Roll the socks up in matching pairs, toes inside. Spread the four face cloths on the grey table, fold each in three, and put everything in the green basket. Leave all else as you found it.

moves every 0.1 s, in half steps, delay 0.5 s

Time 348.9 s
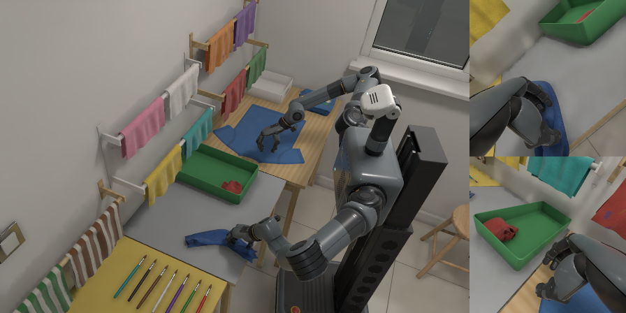C544 R556811585496597474401500516035t517521623i526573625m506573625r485573621e658724609 L525837470499600500586500450044t517484624i526423625m506423625r485423621e559734388

L542498469500508500500t500502500i500497500m500498500r500497500e543500463
L546500468501510502500t500502500i500497500m500497500r500497500e544496468
L546504471502508503500i500498500m500498500
L530512480506504506500m500499500
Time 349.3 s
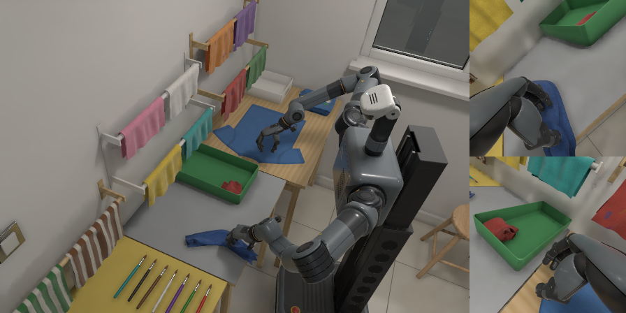C544 R556811585496597474401500516035t517521623i526573625m506573625r485573621e658724609 L527832465501600499585499447048t517486624i526421625m506421625r485421621e565730383

L516520491507502508500i500501500
L508526493508500509500
L504528495510500513500r500501500
L505522497512500516500
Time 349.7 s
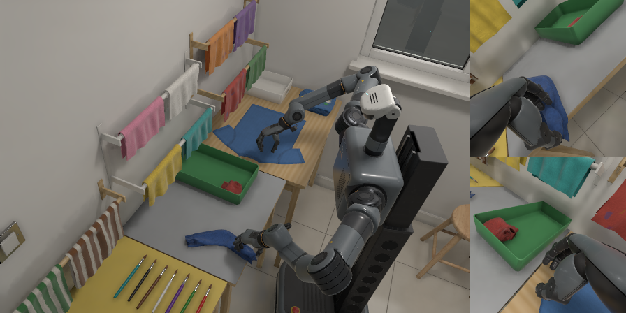C544 R556811585496597474401500516035t517521623i526573625m506573625r485573621e658724609 L536832459499600500581501442053t517488624i527418625m506418625r484418621e575730376

L503516498515500519500t500499500r500503500
L502516496516500520500m500501500r500501500
L502516496517500522500
L502516499517500522500m500501500r500499500
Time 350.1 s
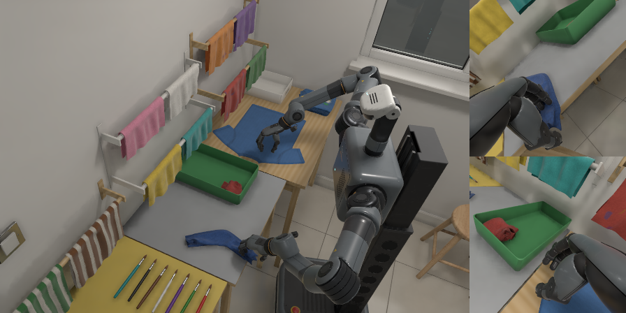C544 R556811585496597474401500516035t517521623i526573625m506573625r485573621e658724609 L538837457491599506580511441053t517488624i527419625m506418625r484418621e579736373

L500516500516500520500r500501500
L499516498516500520500r500499500e492528507
L500516500516500520500m500501501
L498514501516500520500r500499500
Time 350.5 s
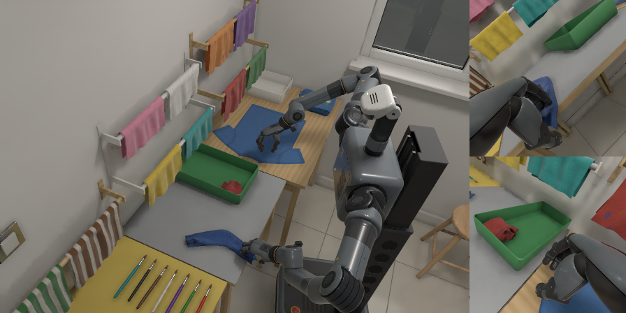C544 R556811585496597474401500516035t517521623i526573625m506573625r485573621e658724609 L538840457472594519576534444052t517487624i527419625m506418624r484420621e583742371

L498514501516500520500m500500501r500501500
L497512499516500520500i500501500m500503500r500501500
L496510500516500520500
L496508500516498520500
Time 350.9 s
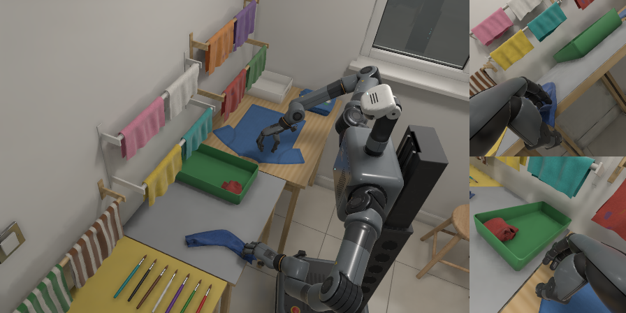C544 R556811585496597474401500516035t517521623i526573625m506573625r485573621e658723609 L538842458459586529569551449052t517487624i527419625m506418624r484419621e582748372

L497506502514498520500t500497500i500503500m500504500r500503500
L497502502507500512500t500495500i500505500m500505500r500505500
L495496503502500503500t500493500i499508500m500508500
L493492504t500496500i499506500m500505500r500505500
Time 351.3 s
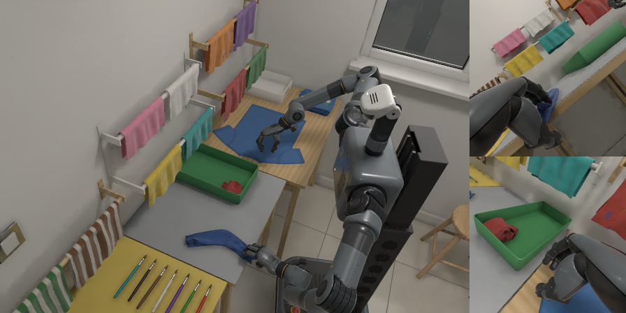C544 R556811585496597474401500516035t517521623i526573625m506573625r485573621e658724609 L537843458444572541558570457051t517487624i527420625m506419625r484420621e581756374

L493488504499500498500t500494500i499507500m500507500r501507500
L495484503t500490500i499506500m500510500r501511500
L495482503t500490500i499506500m500505500r500505500
L497488502t500496500i499506500m500506500r500505500
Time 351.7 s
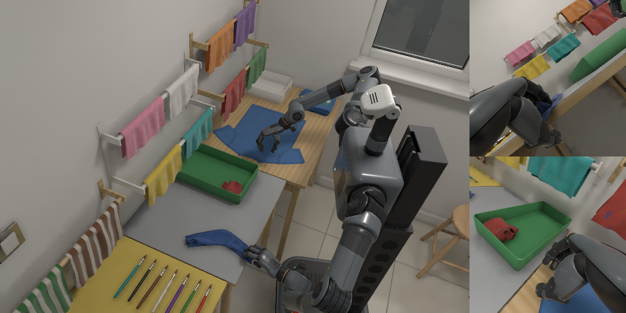C544 R556811585496597474401500516035t517521623i526573625m506573625r485573621e658723609 L536843459439565545552576461041t517482624i526425625m506424625r485424621e581761375

L498496501i500502500m500501500r500504500
Lt501489497i499508498m500506499r501507500
Lt500498500i500501500m500502500r500501500
Lt501494499i500505499m500502499r500504500
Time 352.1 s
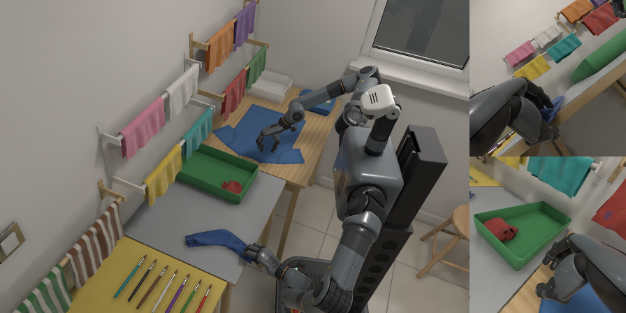C544 R556811585496597474401500516035t517521623i526573625m506573625r485573621e658724609 L535840459439566544553575461025t517474624i525432625m506432625r486433621e581759375

Lt500504501i500497500m500499500r500497500
Li500498500
hold
hold
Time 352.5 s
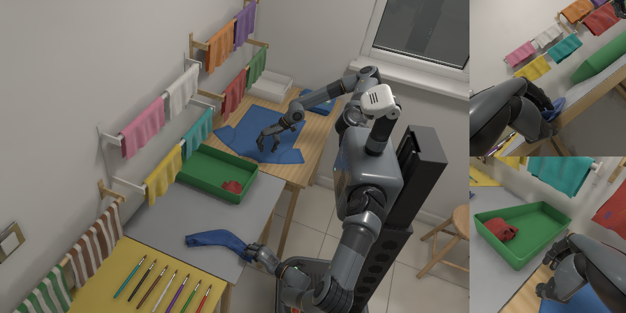C544 R556811585496597474401500516035t517521623i526573625m506573625r485573621e658723609 L535839460439566544553575461014t517468623i525438624m506436625r486438621e581758374

hold
L500492500t500499500r500504500
L500486500502500503500t500493498i500503499m500502499r500505500
L500486500503500505500t500498500i500502500m500502500r500503500
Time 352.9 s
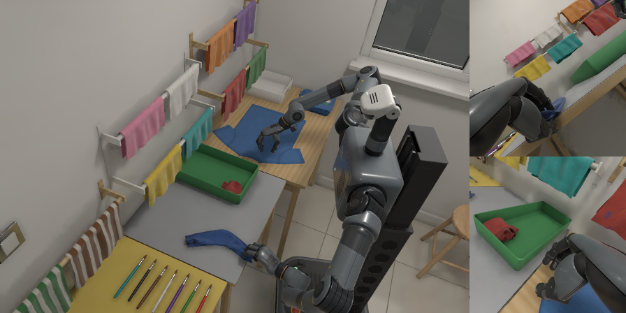C544 R556811585496597474401500516035t517521623i526573625m506573625r485573621e658723609 L535839460439566544553575461018t517471623i525436624m506435624r486435621e581758374

L502490499505500504500t500496500i500504500m500504500r500505500
L500490500m500504501
L498492501500500500500t500497500i500504500m500504500r501506500
L498494501497500499500t500497500i500504500m500505500r501506499
Lt500497500i500504500m500505500r501506499
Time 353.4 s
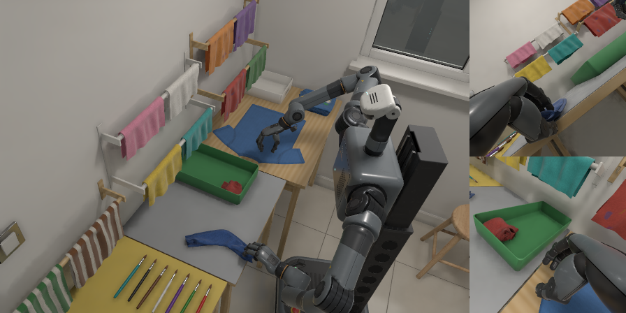C544 R556811585496597474401500516035t517521623i526573625m506573625r485573621e658723609 L535837460438564545552576462015t517468623i525437624m506436624r486439621e581758374

L500498500t500497500i500505500m500505500r501506500
Lt500496500i500505500m500505500r500505500
Lt500495500i500505500m500506500
L500500500498500497500i499506500m500506500
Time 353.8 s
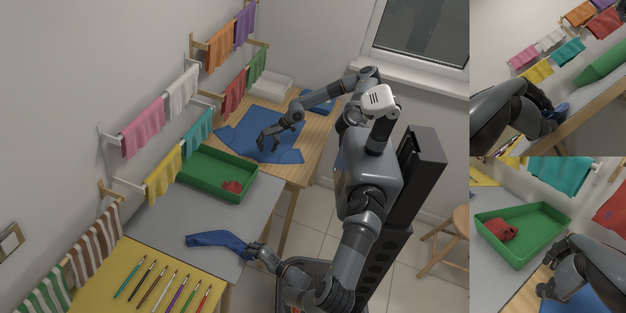C544 R556811585496597474401500516035t517521623i526573625m506573625r485573621e658723609 L535835460438563546551577463009t517466623i525441624m506441625r487444621e582757374

L498498501493500488500t500498499i499507499m500507499r500501500
L497496502486500480500t501492498i500506498m500504498e499464491
L497492502482500476500t502478493i499512495m500508496
L498492501480500474500t504465486i499517492m500510494
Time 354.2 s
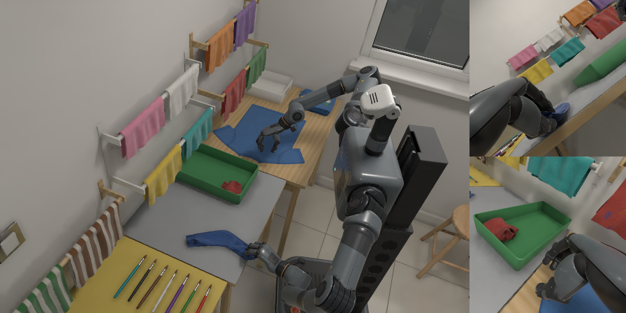C544 R556811585496597474401500516035t517521623i526573625m506573625r485573621e658723609 L535835460438564545551577462003t517464624i524445625m506445625r487451621e582756373

L499490503480500474500t506459481i498519490m500512493
L498490504482500476500m500513493
L495488503482500476500i498520490
L495488503480500474500i498521490
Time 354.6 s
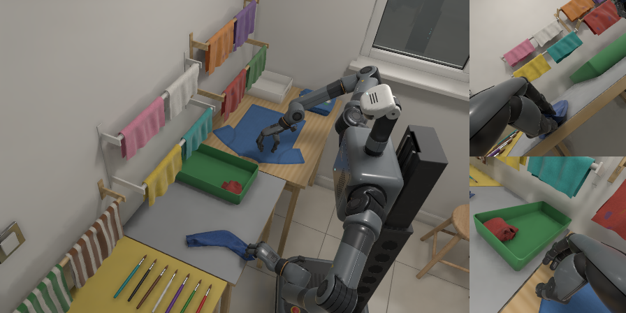C544 R556811585496597474401500516035t517521623i526573625m506573625r485573621e658724609 L534835460447575539561566456002t516467625i524450625m506448626r487452621e582750372

L498490504482500473500
L498490504483500475500
L495490503482500476500
L495492503482500476500
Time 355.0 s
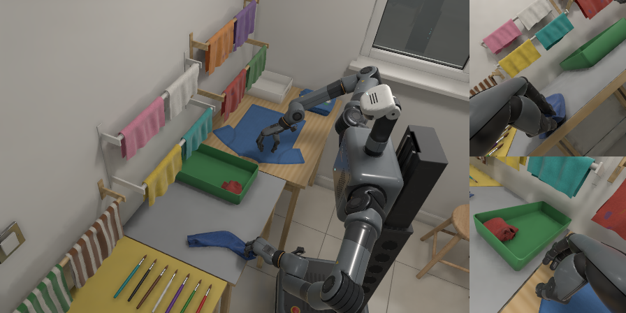C544 R556811585496597474401500516035t517521623i526573625m506573625r485573621e658724609 L534834460460587528571549449000t516464625i524448625m506448626r487452621e584743370

L496494505480500474500e465466520
L496494505480500474500
L495496503480500474500
L497498502480500474500
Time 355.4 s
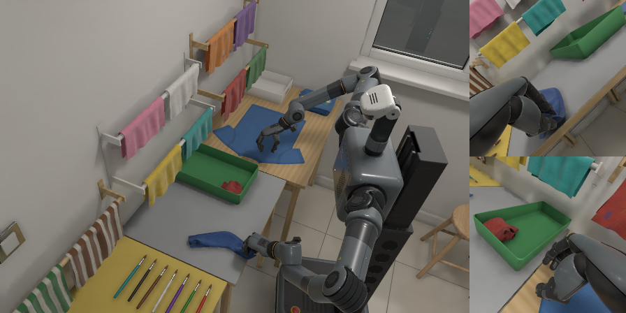C544 R556811585496597474401500516035t517521623i526573625m506573625r485573621e658724609 L534832460479596516578526443000t516464625i524448625m506448626r487452621e582737371

L497500502479500475500
L495500503480500477500
L493502504482498476500e460476539
L493502504480498474500e461486541
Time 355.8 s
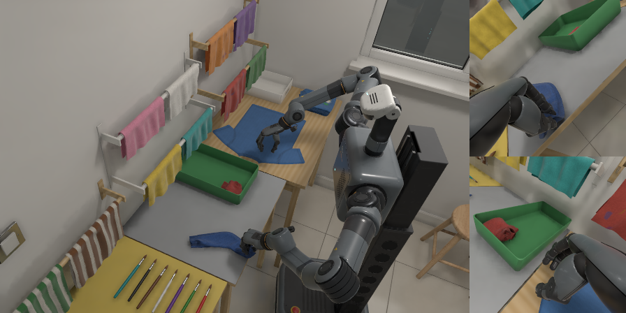C544 R556811585496597474401500516035t517521623i526573625m506573625r485573621e658724609 L534830461498600502581503441000t516464625i524448625m506448626r487452621e574730376

L495502503480500474500e462486543
L495504503482500476500
L496506505480500474500
L494504506480500474500
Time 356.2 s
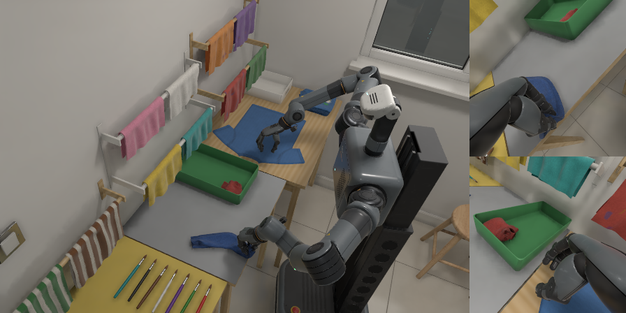C544 R556811585496597474401500516035t517521623i526573625m506573625r485573621e658724609 L533831461519597486579477443000t516464625i524448625m506448626r487452621e565723385

L492506507482498476500
L491510505482498476500
L491512505482500476500
L492516507482500476500
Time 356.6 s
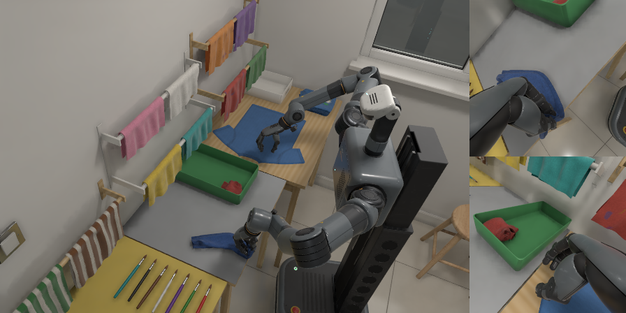C544 R556811585496597475401500516035t517521623i526573625m506573625r485573621e658724609 L533831461535590474573457447000t516464625i524448625m506448626r487452621e556720395

L492518507482500476500
L492516507483500478500
L496510505489500485500
hold
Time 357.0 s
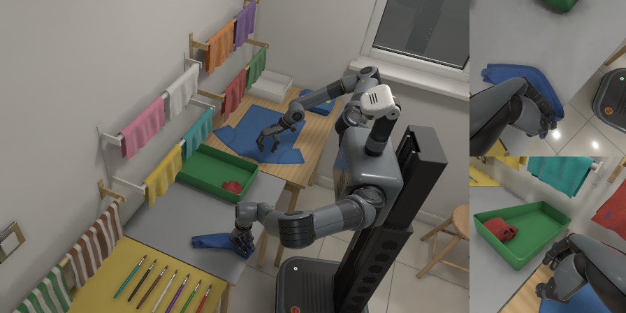C544 R556811585496597474401500516035t517521623i526573625m506573625r485573621e658724609 L531832462551578463563437455000t516464625i524448625m506448626r487452621e549721407

hold
hold
hold
hold
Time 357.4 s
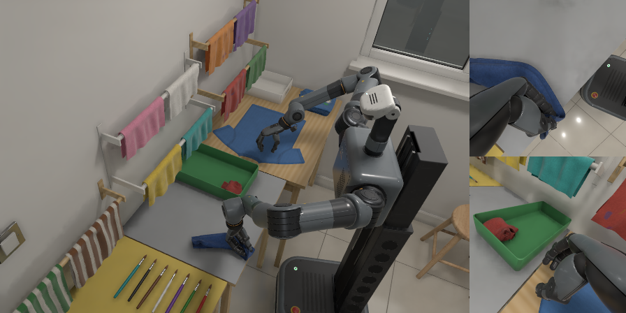C544 R556811585496597474401500516035t517521623i526573625m506573625r485573621e658724609 L530835463564562453550421464000t516465625i524449625m506449625r487452621e544727417

L495502503
L491500508
L487500510
L486500508
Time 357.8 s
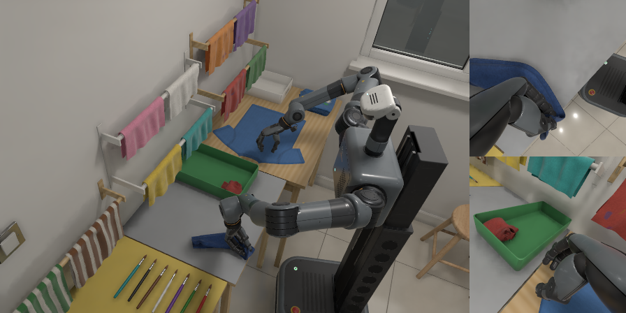C544 R556811585496597474401500516035t517521623i526573625m506573625r485573621e658724609 L530835463564561453550421464000t516465625i524449625m506449625r487452621e544727417

L488500507
L491500505501500502500
L494498501508500509500
L497496499514500520500e512474472
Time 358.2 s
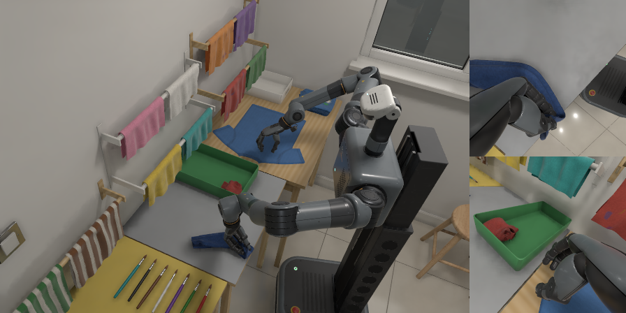C544 R556811585496597474401500516035t517521623i526573625m506573625r485573621e658724609 L528835465564561453550421464000t516464625i524449625m506449625r487452621e544727418

L501496497517500525500t504469487i499515493m500508495r500498500
L502496499518500524500t502484495i500505497m500502498r500496500
L502496499518500524500t501497499i501493501m500495499r499493500
L502496499518500524500t501496499i500498499m500498499
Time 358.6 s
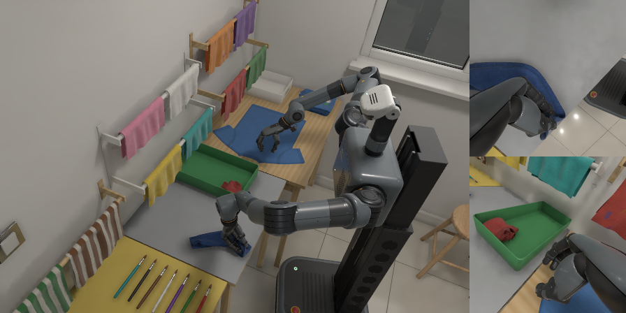C544 R556811585496597474401500516035t517521623i526573625m506573625r485573621e658724609 L526835466560566456554425461000t516464625i524449625m506449625r487452621e544727418

L502496499518500524500t501500499i500496499m500496499r499494500
L502498499517500522500t500499499i500499498m500498499
L502500496517500522500t500501499i500498499m500497499r500497500
L502498499518500524500t500502499i500497499m500497499r500497500
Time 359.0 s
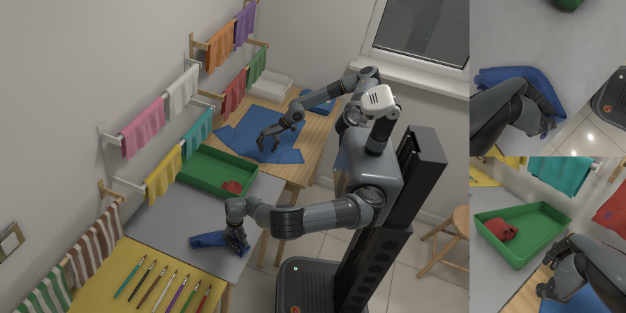C544 R556811585496597474401500516035t517521623i526573625m506573625r485573621e658724609 L526834466546582466566443452002t517463624i524444626m506445625r487448621e548722409

L500498500517500522500t500505499i500495500m500495500r500496500
L500500500517500522500t500505500i500496501m500497501r500496500e528526456
L498500501517500522500t500506501i500496501m500496501r500494500
L498500501517500522500t500505501i500496501m500496501r500495500
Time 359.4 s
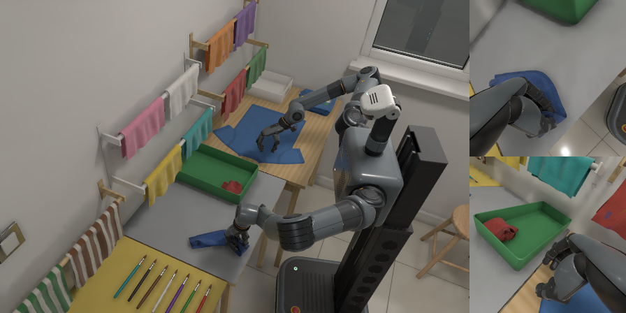C544 R556811585496597474401500516035t517521623i526573625m506573625r485573621e658724609 L526834466532592476574460446005t517463623i524442624m506442624r487443621e553722399

L498502501517500522500t500506500i500495500m500495500r499494500
L497502502517500522500t500502500i500498500m500498500r500498500
L497502502517500522500t500506500i501495500m500495500r499494500
L497502502515500521500
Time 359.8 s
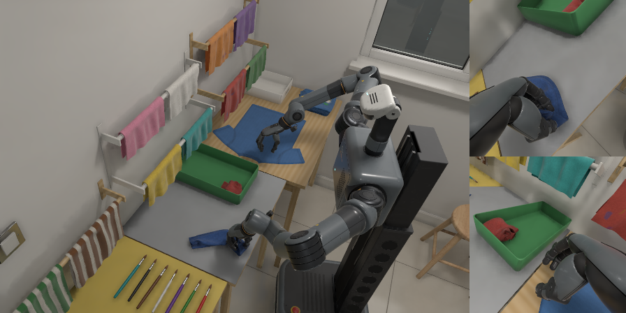C544 R556811585496597474401500516035t517521623i526573625m506573625r485573621e658723609 L525834467514599490580483442016t517469623i525437625m506437625r486437621e559728389

L498502501510500513500t500504500
hold
hold
hold
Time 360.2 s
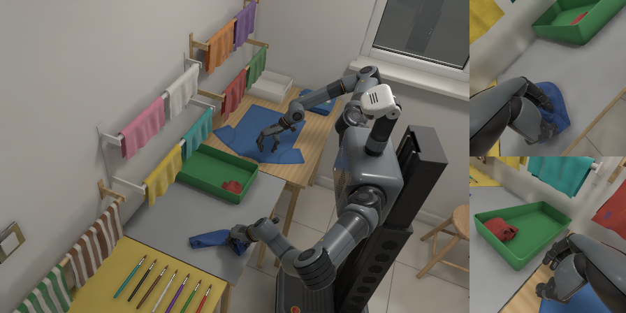C544 R556811585496597474401500516035t517521623i526573625m506573625r485573621e658723609 L524834468499600501581501441024t517473623i525433625m506433625r486433621e567737381

hold
hold
L495500503499500498500t500503500i500498500m500497500r500498500
L491498508496500498500
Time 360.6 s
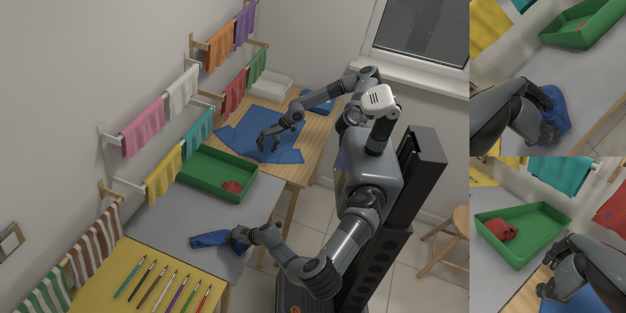C544 R556811585496597474401500516035t517521623i526573625m506573625r485573621e658723609 L523835468493600505581508441031t517477623i526430625m506430625r485429621e569740379

L489498509495500496500t500509500i501492500m500492500r499493500
L491500505497500495500t500504500i500498500m500498500r500498500
L495502503492500491500t500506500i501494500m500494500r499494500
L495504503489500485500t500501500i500498500m500499500r500499500
L495506503488500484500t500505500i501493500m500494500r499494500
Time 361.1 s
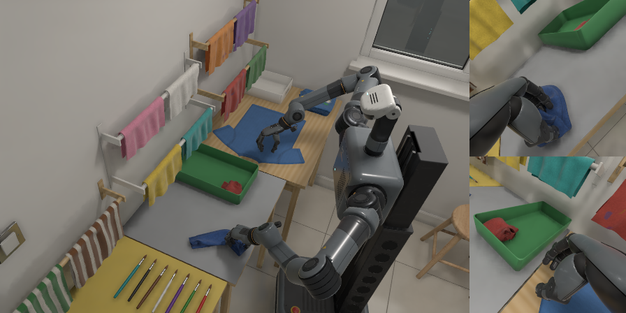C544 R556811585496597474401500516035t517521623i526573625m506573625r485573621e658723609 L523835469494600504581507441034t517479623i526428625m506428625r485428621e568740380

L495506503487500485500t500501500i500498500m500499500r500498500e466468538
L495502503489500488500m500498500
L495500503493500492500t500497500i500503500m500502500r500503500
L498502504497500495500t500495500r501507500
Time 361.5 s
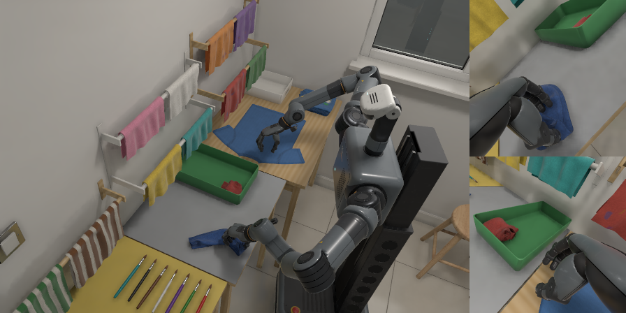C544 R556811585496597475401500516035t517521623i526573625m506573625r485573621e658723609 L521835470502600499581498441046t517485623i526423625m506422625r485422621e563737384

L498502504497500495500t500497500m500502500r500502500
L495502503497500495500t500496500i500503500m500502500r500505500
L493502504497500495500t501488498i499508499m500504499r500504500
L493502504495500496500t500496500i500504500m500504500r500503500
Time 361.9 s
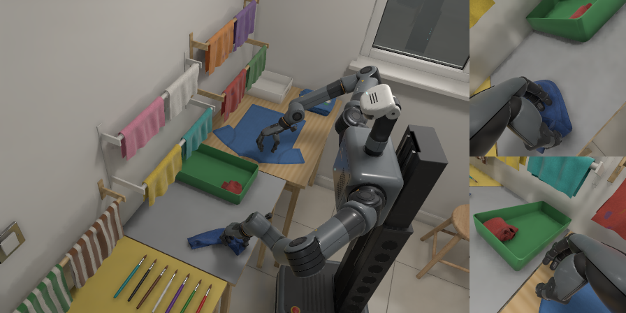C544 R556811585496597474401500516035t517521623i526573625m506573625r485573621e658724609 L520836470511599491580486442048t517486623i526421625m506421625r484420621e558731391

L493502504495500496500t501493499i500505499r500505500
L493500504497500495500t500502501i500501501r500502500
L494500506497500495500t500499500i500501500r500504500
Lt501489498i500506499m500503499r500504500
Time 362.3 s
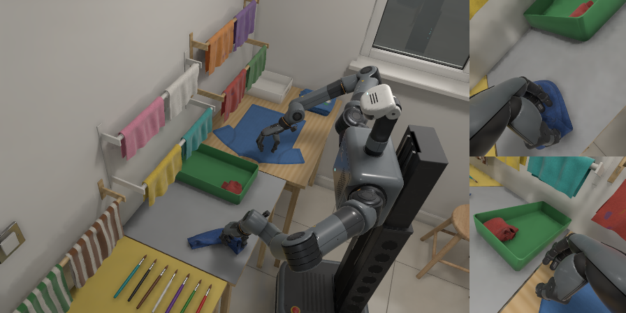C544 R556811585496597474401500516035t517521623i526573625m506573625r485573621e658724609 L519836471515598490580482442039t517480623i526425625m506425624r485426621e556729393

Lt500499500i500501500m500502500r500501500
Lt500495500i500503500r500503500
Lt499505501i500497501m500500501r500498500
Lr500498500
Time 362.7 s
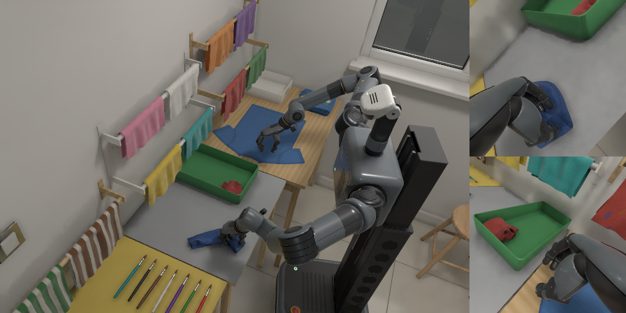C544 R556811585496597474401500516035t517521623i526573625m506573625r485573621e658724609 L518835472518598487579478443031t517477623i526430625m506428624r485430621e553727397

L500500500499500498500
Li500498500
Li500498500
hold
hold
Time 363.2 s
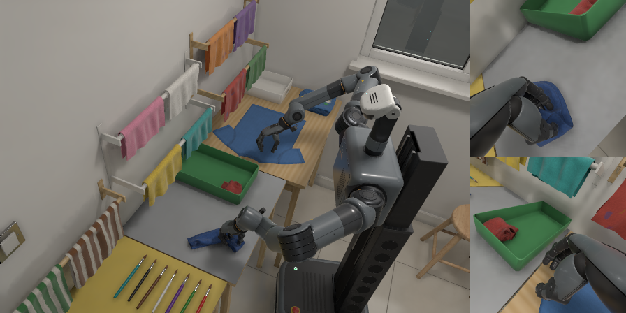C544 R556811585496597474401500516035t517521623i526573625m506573625r485573621e658724609 L518835472518597487579477443027t517474623i525432625m506430624r485431621e553727397

L498496501504500507500t500503500i500496500m500497500r500497500
L495492503510500513500t500504500i500495500m500496500
L497488502512500516500t500506500i501494500m500494500r500495500
L500484500512500516500t500503500i500498500m500497500r500497500
L502482496510500513500t500504500i500498500m500497500r500497500
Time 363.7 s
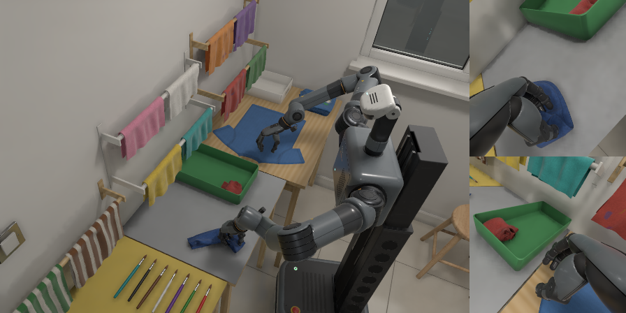C544 R556811585496597474401500516035t517521623i526573625m506573625r485573621e658724609 L518835472519597486579477443029t517475623i526430624m506430624r485430621e553727398

L506478494508500509500t500503500i500499500m500498500r500497500
L510474494508500509500
L513472490507500508500
L510482494505500504500
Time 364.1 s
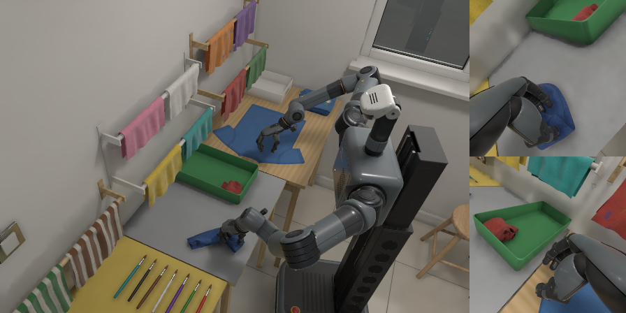C544 R556811585496597474401500516035t517521623i526573625m506573625r485573621e658724609 L517833473509599492580488442038t517480623i526425625m506426625r485426621e557731391

L503494498
hold
hold
L515506487499498498500t500501500i500499500m500499500r500499500
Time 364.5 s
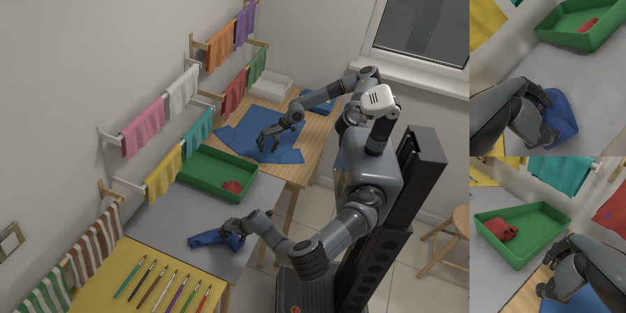C544 R556811585496597474401500516035t517521623i526573625m506573625r485573621e658724609 L518828472501600498581498441043t516483623i526424625m506423625r485423621e563731385

L528510472498496497500
L528512472498496497500i500499500m500499500
L519514482498496497500
L508516491494498494500e492496509
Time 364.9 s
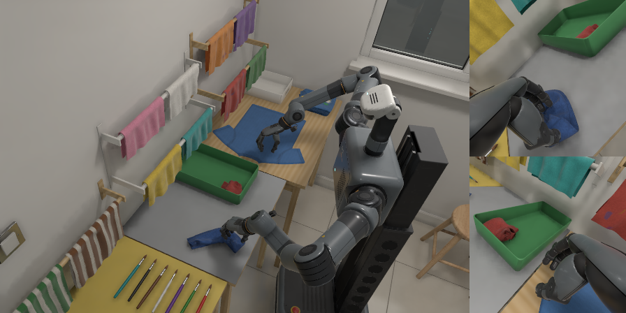C544 R556811585496597474401500516035t517521623i526573625m506573625r485573621e658724609 L519827471500600500581500441043t516483623i526424625m506423625r485423621e564731384

L502520499491500489500
L498520501490500487500
L500520500490500487500
L500516500493500488500
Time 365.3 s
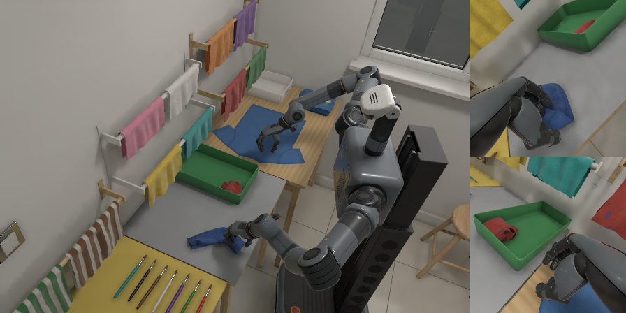C544 R556811585496597474401500516035t517521623i526573625m506573625r485573621e658724609 L524829466502600499582498443045t516484623i526423625m506422625r485422621e568732381

L502512499493500488500
L509506495
L518502487
L527502479499498498500
